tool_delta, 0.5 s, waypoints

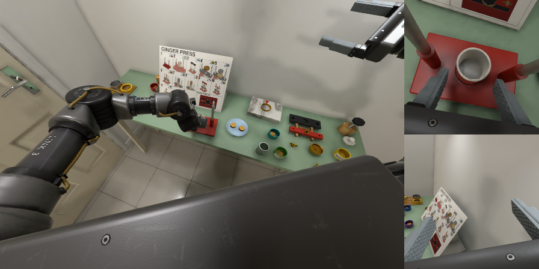R 363 148 427, -64 7 77, 68 -41 61, 110. L -18 571 430, 15 80 58, 97 0 -25, 65. Base. Camera 649, 0 85 52, 100 0 0

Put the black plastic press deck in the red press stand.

R499500500 L488500464500499500500 B501500499
